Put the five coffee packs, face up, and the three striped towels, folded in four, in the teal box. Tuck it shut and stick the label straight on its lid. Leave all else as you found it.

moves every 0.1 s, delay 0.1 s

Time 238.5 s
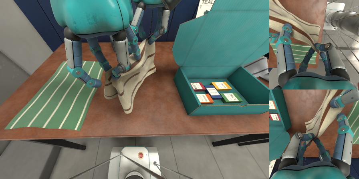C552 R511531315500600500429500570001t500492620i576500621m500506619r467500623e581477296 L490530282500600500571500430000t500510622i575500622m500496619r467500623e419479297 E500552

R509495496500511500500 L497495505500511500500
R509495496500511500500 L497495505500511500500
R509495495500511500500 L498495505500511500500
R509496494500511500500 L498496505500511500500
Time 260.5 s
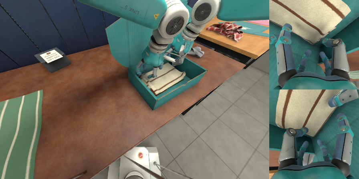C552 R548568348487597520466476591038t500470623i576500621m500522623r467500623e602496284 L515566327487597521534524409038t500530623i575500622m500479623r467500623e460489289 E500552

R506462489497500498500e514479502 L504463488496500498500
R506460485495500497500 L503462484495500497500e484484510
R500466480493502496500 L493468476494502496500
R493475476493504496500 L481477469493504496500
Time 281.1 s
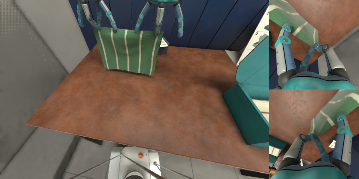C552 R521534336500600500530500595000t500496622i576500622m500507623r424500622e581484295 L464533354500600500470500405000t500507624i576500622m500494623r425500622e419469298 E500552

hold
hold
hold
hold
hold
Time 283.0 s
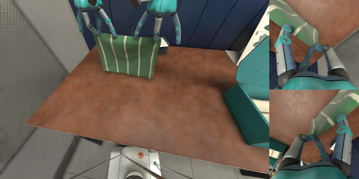C552 R519541331500600501531499595000t500496622i576500622m500507623r424500622e582488294 L463540349500600500470500405000t500507624i576500622m500494623r425500622e414472297 E500552

R495518484501500499500 L495517484
R495517484502499499500e503509496 L495517484501500500500
R496517484502500500500e503508497 L496517484502500500500
R497518484 L495517484
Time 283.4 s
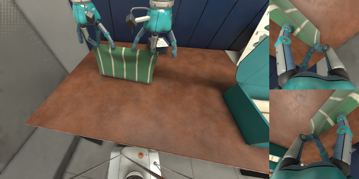C552 R517549325501600503530496595000t500496622i576500622m500507623r424500622e582492292 L461548343501600503470503405000t500507624i576500622m500494623r425500622e407475295 E500552

R496518484501500499500 L495517484502500499500
R495517484502500499500 L495517484
R495517484502500500500 L495517483502500500500
R496517484502500500500 L495517483502499500500
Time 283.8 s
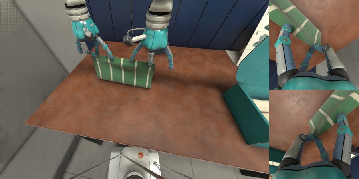C552 R515557318502600506531494595000t500496622i576500622m500507623r424500622e582498290 L459556336502600506470506405000t500507624i576500622m500494623r425500622e402479292 E500552

R496517483502500499500 L495516483502499499500
R495516483502500499500 L494516483502500499500
R495516483502500499500 L494516483
R495516483502500499500 L495516483502500500500
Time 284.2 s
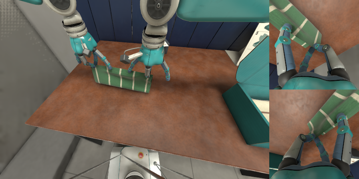C552 R513565311503600509530491595000t500496622i576500622m500507623r424500622e581503288 L456564329503600508470508405000t500507624i576500622m500494623r425500622e398483289 E500552

R495516482502500500500 L495515483502500499500
R495515482502500500500 L494514482502500499500
R495514481502500499500 L494514481502500500500
R495514481502500499500 L494514481502500500500
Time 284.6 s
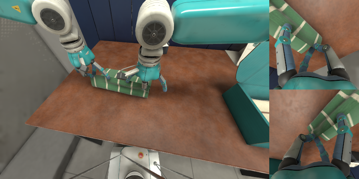C552 R511572304504599512530487594000t500496622i576500622m500507623r424500622e580508285 L454571321504599511470512405000t500507624i576500622m500494623r425500622e393486286 E500552

R494514481502500500500 L494513481502500499500
R494513480502500500500 L494512480502500499500
R494512479502500499500e494508495 L494512479502500499500
R494511479502500499500 L494511479502500500500
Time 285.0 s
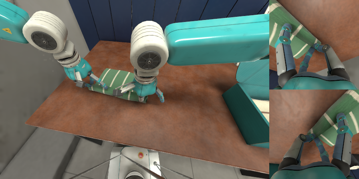C552 R508579295505599515530484594000t500496622i576500622m500507623r424500622e577513282 L451577313505599514470515406000t500507624i576500622m500494623r425500622e389490282 E500552

R494510480502500499500 L493510479502500500500
R494509478 L493508478502500499500
R494508477502500499500 L493507477502500499500
R494506478 L493506478502500500500
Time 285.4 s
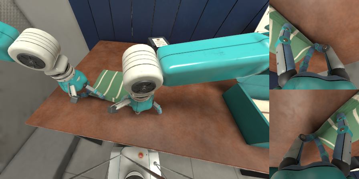C552 R505583286506598518530481594000t500496622i576500622m500507623r424500622e574517279 L449582303506598517470518406000t500507624i576500622m500494623r425500622e384493278 E500552

R494505480501500500500 L493505480
R496504483501500500500 L494504483501500500500
R497503486 L496502487
R497501490 L497500491501500500500
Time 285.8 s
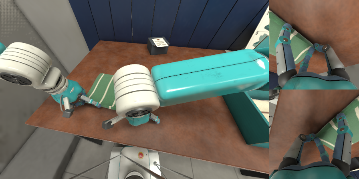C552 R503585279506598519530480593000t500496622i576500622m500507623r424500622e571521276 L446584296506598519470520407000t500507624i576500622m500494623r425500622e381495274 E500552

L498500495
hold
hold
hold
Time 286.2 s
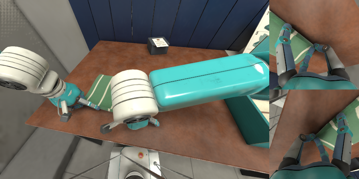C552 R502585278506598519530480593000t500496622i576500622m500507623r424500622e571521275 L446584295506598519470520407000t500507624i576500622m500494623r425500622e381495273 E500552

R502499495499500500500 L501498496498500500500
R503499491497500501500e504499500 L502498491496500501500
R504499489496500501500 L503498489496500502500
R504499489496500501500 L503499490496500502500
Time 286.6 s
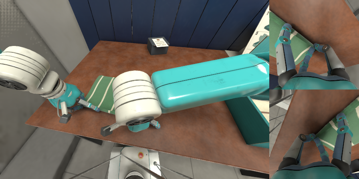C552 R503586275505599516530483594000t500496622i576500622m500507623r424500622e572521275 L447584292505599515470516406000t500507624i576500622m500494623r425500622e381496274 E500552

R503499489495500501500 L503499490496500501500
R503499490495500501500 L503498490496500501500
R504499489496500501500 L503498489495500501500
R503499490496500501500 L503499490496500501500
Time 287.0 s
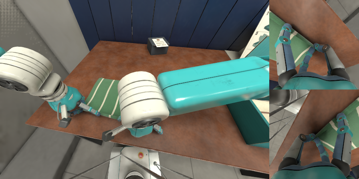C552 R504586270503600509530491595000t500496622i576500622m500507623r424500622e575522274 L448584287503600508470509405000t500507624i576500622m500494623r425500622e383496275 E500552

R502499494 L501499494498500501500
L500499498
hold
hold
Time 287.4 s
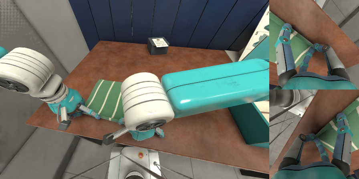C552 R505586269502600507530493595000t500496622i576500622m500507623r424500622e575523273 L448585286502600506470507405000t500507624i576500622m500494623r425500622e384496275 E500552

R500499497499500501500t500511492i501500499m500480486r498500499 L499498498499500501500t500486491i502500499m500519486r498500499
R499499495498500501500t500496498i509500495m500497495r491500495 L499499496498500501500t500501497i509500495m500502495r491500495
R499499495497500500500t500483500i515500492m500517499r487500493 L499499495498500501500t500519499i514500492m500482499r484500491
R499499495497500500500t500475501i515500491m500525500r484500490 L498499495497499501500t500523500i516500490m500475500r485500491
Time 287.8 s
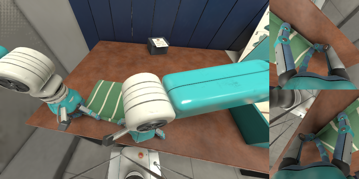C552 R504586267502600504530496595005t500490621i583500618m500508621r417500618e576523273 L448585285501600504470504405006t500511622i583500618m500492621r417500618e384496276 E500552

R498499496498500501500t500477502i511500492m500525502r487500491 L498499495497500500500t500522501i513500491m500475502r490500493
R498499496498500501500t500487501i508500494m500514501 L499499496498500500500t500511500m500486501r492500494
R499499495497500501500r496500496 L499498495498500501500t500504500
R499499495497500501500t500499500 L499498495497500501500
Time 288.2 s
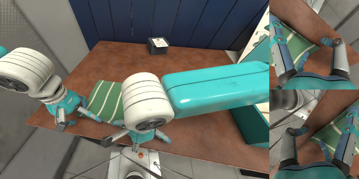C552 R504586265500600500530500595050t500468623i595500609m500531623r405500609e576524272 L447584283500600500470500405050t500532623i595500609m500469623r405500609e384496276 E500552

R499499495498500501500r499500499 L499499495497500501500i501500499
R498499495498500501500 L499499495498500501500
R498499495497500501500 L499499495498500501500
R499499495 L499499495497500500500
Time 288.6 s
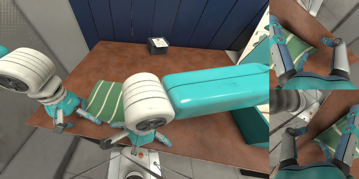C552 R503586263499600496530504595050t500468623i596500609m500532623r404500608e576525272 L447584281499600496470496405050t500532623i596500609m500468623r403500608e384496276 E500552

R500499497499500500500
hold
hold
hold
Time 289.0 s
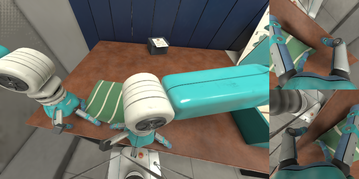C552 R503586262499600495530505595050t500468623i596500609m500532623r404500608e576525271 L446585280499600494470494405050t500532623i596500608m500468623r403500608e384496276 E500552

hold
R501494502 L500494500501500500500
R502488505502500500500 L500488500502500500500
R503483508503500499500 L501483501503499500500
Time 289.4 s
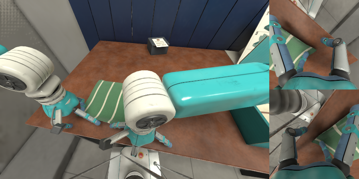C552 R503584264499600496530504595050t500468623i596500609m500532623r404500608e577524272 L446582280499600496470496405050t500532623i596500608m500468623r403500608e383494276 E500552

R503480512503499499500 L502480501503499499500
R504479519502498499500e503485514 L502480501502498499500
R504482525501496499500e504482516 L503482500502496500500
R502486529501492500500 L506486498501492500500
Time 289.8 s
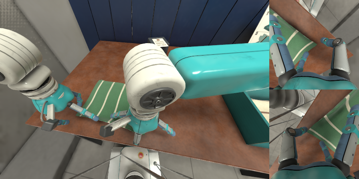C552 R505576272500600499527500596050t500468623i596500609m500532623r404500608e578518278 L447574281500600499474499404050t500532623i596500608m500468623r403500608e382491276 E500552

R500490531501488500500 L508490497500488500500
R499492532500485500500 L509493495500485500500
R498493531500484500500 L511494495500484500500
R497494530500483500500 L511494495500483500500
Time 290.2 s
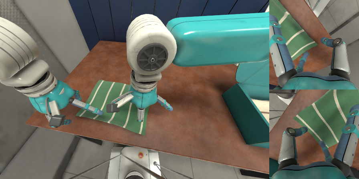C552 R505572286500600500506500600050t500468623i596500609m500532623r404500608e577511284 L451571279500600499495499400050t500532623i596500608m500468623r403500608e383493277 E500552

R496494528500482500500 L511495496500482500500
R495495526501483500500 L512496496500483500500
R495496524501483500500 L512496496500483501500
R495496523500482500500 L512497495500483501500
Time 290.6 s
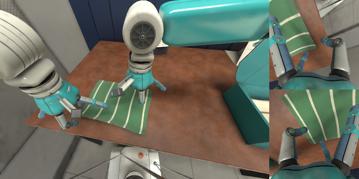C552 R503571298500600500479500598050t500468623i596500609m500532623r404500608e574505287 L457570278500600499522499402050t500532623i596500608m500468623r403500608e387497277 E500552

R494497521500483500500 L512498496501483500500
R492498518500483500500 L513498497501483500500
R492498515500482500500 L514498497500483500500
R491499513501482500500 L514499499500482500500
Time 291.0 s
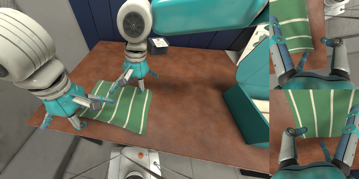C552 R500571307500600499453501588050t500468623i596500609m500532623r404500608e569501290 L462569276500600499547499412050t500532623i596500608m500468623r403500608e391502278 E500552

R490500512501483500500 L514500501500482500500
R490500511500483500500e485492503 L515501502500483500500
R489501510500483500500 L515502502500483501500
R489501510501483500500 L515502503501483500500
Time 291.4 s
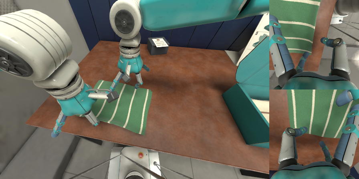C552 R496571312500600500432500573050t500468623i596500609m500532623r404500608e562498291 L469570277500600499569499428050t500532623i596500608m500468623r403500608e397507278 E500552

R489502508500483500500 L515502503501483500500
R488502508500482500500 L516503503500483500500
R488504509501483500500 L515504504500483500500
R489509508501484500500 L514509504500484500500
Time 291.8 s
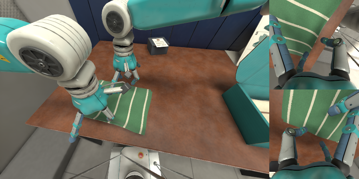C552 R490573316500600500415500552050t500468623i596500609m500532623r404500608e555498290 L476572279500600499586499448050t500532623i596500608m500468623r403500608e403512277 E500552

R491514506500486500500 L513515503501487500500
R494519503500492500500 L508519502501492500500
R498520501 L502520500
R500517500 L499517499
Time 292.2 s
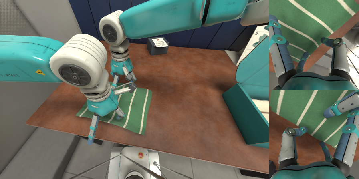C552 R488582318500600499409500541050t500468623i596500609m500532623r404500608e547501286 L479580280500600499592500460050t500532623i596500608m500468623r403500608e407517275 E500552

R500512499 L500512499
R500505499 L500505499
hold
hold
